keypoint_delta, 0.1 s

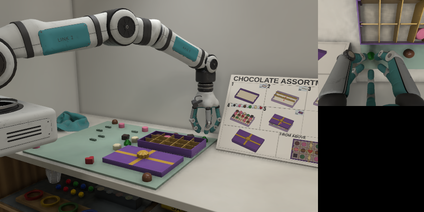R 174 339 1129, 0 100 0, -9 0 100, 38, tips 0 -27 146, 25 -8 147, 16 21 147, -16 22 147, -26 -8 147. Base. Camera 401, 0 21 98, 100 1 0

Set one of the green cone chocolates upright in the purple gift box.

R500522500501501496501501505t500500501i500500500m500500500r500500500l500500500 B500500500
